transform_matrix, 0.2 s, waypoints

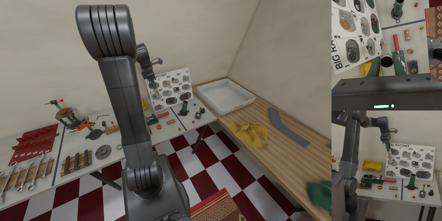R 552 -193 290, 1 -25 -97, -100 4 -2, 31. Camera -78 -30 719, 64 -25 -72, -36 -93 0
matrix: -0.049 -0.999 0.010 0.552 -0.966 0.045 -0.254 -0.193 0.253 -0.022 -0.967 0.290; gripper: 0.031

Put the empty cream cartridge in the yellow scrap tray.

matrix: -0.031 -0.999 0.013 0.576 -0.953 0.026 -0.303 -0.144 0.303 -0.022 -0.953 0.290; gripper: 0.030
